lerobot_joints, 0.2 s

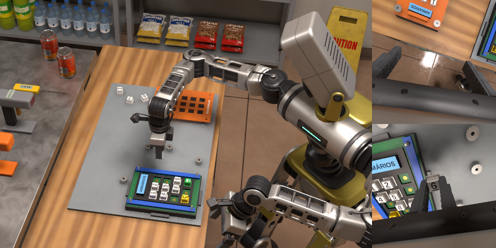R joints 72 70 -68 104 -95 97 77, 416 -361 100, 0 0 -100, -70 -72 1, 19. L joints 108 30 -94 88 -83 72 -160, 540 64 234, 33 -27 -90, -64 -77 0, 110. Torso joints 413. Base. Camera 1146 654 1472, -45 -55 -70, -79 61 3
{"right_j1.pos": 72.3, "right_j2.pos": 70.4, "right_j3.pos": -68.2, "right_j4.pos": 104.3, "right_j5.pos": -94.6, "right_j6.pos": 96.7, "right_j7.pos": 76.6, "right_grip.pos": 17, "left_j1.pos": 108.0, "left_j2.pos": 30.2, "left_j3.pos": -93.8, "left_j4.pos": 88.4, "left_j5.pos": -83.0, "left_j6.pos": 71.7, "left_j7.pos": -160.2, "left_grip.pos": 100, "t1.pos": 413.2, "forward.pos": 0.0, "left.pos": 0.0, "turn_left.pos": 0.0}

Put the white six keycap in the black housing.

{"right_j1.pos": 72.3, "right_j2.pos": 62.1, "right_j3.pos": -68.5, "right_j4.pos": 104.3, "right_j5.pos": -96.7, "right_j6.pos": 97.3, "right_j7.pos": 85.3, "right_grip.pos": 0, "left_j1.pos": 108.0, "left_j2.pos": 30.3, "left_j3.pos": -93.8, "left_j4.pos": 88.5, "left_j5.pos": -83.0, "left_j6.pos": 71.6, "left_j7.pos": -160.1, "left_grip.pos": 100, "t1.pos": 413.2, "forward.pos": -0.3, "left.pos": 0.1, "turn_left.pos": 0.0}
